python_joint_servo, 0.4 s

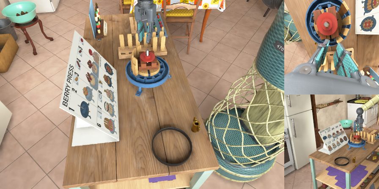R joints 145 45 25 116 -62 -60 -8, 653 -319 213, 1 0 -100, 77 -64 0, 25. Torso joints 647. Base. Camera 909 414 726, -19 -61 -77, -95 32 -1
arm.servo_j([2.539, 0.783, 0.436, 2.023, -1.085, -1.046, -0.147])
arm.gripper.move(0.025)
torso.move(0.647)
base.move(0.000, 0.000, 0.000)

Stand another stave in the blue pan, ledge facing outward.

arm.servo_j([2.715, 0.825, 0.162, 2.109, -1.098, -0.963, 0.485])
